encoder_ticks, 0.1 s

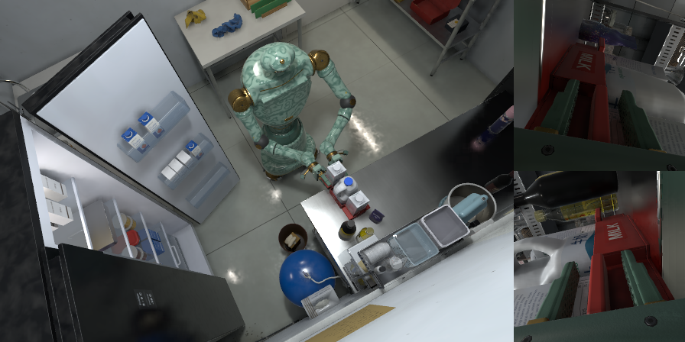R joints 30 0 -43 73 -68 -42 13, 636 -16 854, 100 9 1, 1 0 -100, 46. L joints 49 22 -77 82 -35 -69 36, 634 93 854, 100 -5 0, 0 1 100, 43. Torso joints 291. Base. Camera 1092 -397 2518, -41 4 -91, 44 88 -16
2389,2043,1555,2883,1275,1573,2197,46,2600,2298,1173,2986,1649,1264,2453,43,291,0,0,2048

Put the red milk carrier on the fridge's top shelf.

2390,2043,1556,2883,1277,1574,2194,11,2600,2299,1173,2987,1650,1265,2452,12,291,0,0,2048
